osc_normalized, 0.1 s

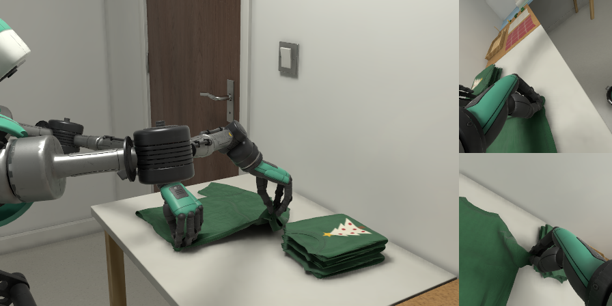R 698 -175 77, 5 -6 -100, 95 -29 6, 0, tips 15 40 124, 21 51 126, 4 49 125, -13 47 122, -27 49 109. L 472 -111 17, 0 -3 -100, -14 99 -3, 0, tips 15 -40 125, 22 -49 125, 5 -49 126, -13 -47 122, -28 -49 109. Base. Camera -24 -1119 593, 51 81 -30, 85 -53 1

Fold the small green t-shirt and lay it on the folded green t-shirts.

[-0.001, 0.020, 0.019, 0.000, 0.000, 0.014, 1.00, 0.000, 0.000, 0.000, 0.000, 0.000, 0.000, 0.000, 0.000, 0.000, 0.000, 0.000, 0.000, 0.000, 0.000, 0.000, 0.001, -0.002, 0.012, -0.026, -0.010, -0.014, 1.00, 0.000, 0.000, 0.000, 0.000, 0.000, 0.000, 0.000, 0.000, 0.000, 0.000, 0.000, 0.000, 0.000, 0.000, 0.000, 0.000, 0.000, 0.000]
